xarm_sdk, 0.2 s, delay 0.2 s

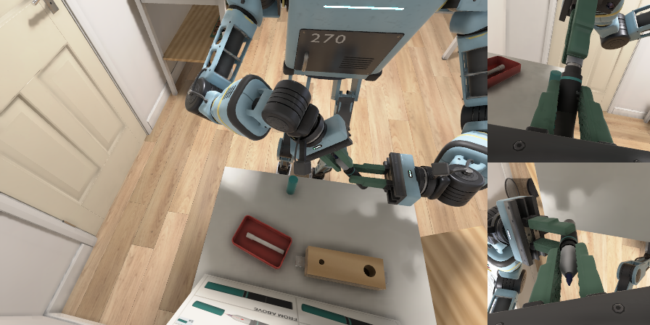R 475 -3 145, 1 67 -74, 10 -74 -66, 17. L 474 36 108, -1 -100 -4, -100 1 -1, 22. Base. Camera 788 -142 614, -51 -15 -85, -18 98 -6
right.set_servo_cartesian([474.6, -3.0, 144.8, -138.2, -4.3, 3.9])
right.set_gripper_position(132)
left.set_servo_cartesian([473.7, 36.2, 108.2, -168.4, -87.5, -102.4])
left.set_gripper_position(167)
base.move(0.0, 0.0, 0.0)

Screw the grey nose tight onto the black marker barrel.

right.set_servo_cartesian([473.7, -5.5, 145.9, -147.4, 28.1, -37.1])
right.set_gripper_position(3)
left.set_servo_cartesian([474.6, 36.4, 108.8, -171.2, -88.1, -99.2])
left.set_gripper_position(0)
